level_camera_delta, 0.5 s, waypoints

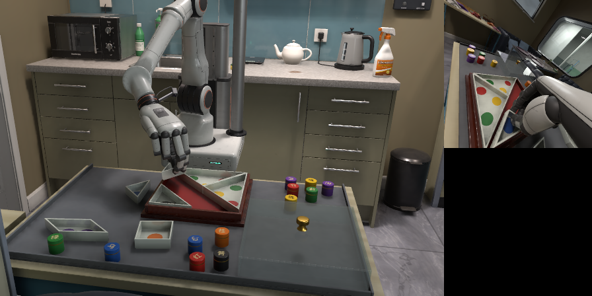R -122 496 1143, 14 98 -11, 57 -18 -80, 0, tips 21 57 176, 34 75 178, 10 75 177, -14 61 80, -31 59 72. Base. Camera 1363, 1 36 93, 100 -2 0

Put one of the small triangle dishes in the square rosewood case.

R499516504500500500500t504527489i496485494m498487493r500500500l501500500
